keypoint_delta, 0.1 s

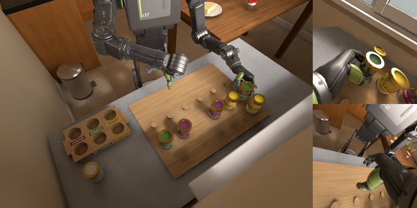R 29 648 567, 0 100 0, -11 0 99, 68, tips 15 5 125, 24 88 126, 7 88 125, -10 40 66, -22 39 59. L 407 746 559, -22 49 -84, -97 -1 25, 52, tips 14 -13 125, 24 -79 125, 6 -80 125, -10 -40 61, -21 -40 55. Base. Camera 1650, -3 83 55, 100 4 0

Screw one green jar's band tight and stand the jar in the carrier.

R500500500500499496499500505t500500500i500500500m500500500l500500500 L477481510490501512457501505t502484498i500509499m500509498r500500498l500500499 B500500500
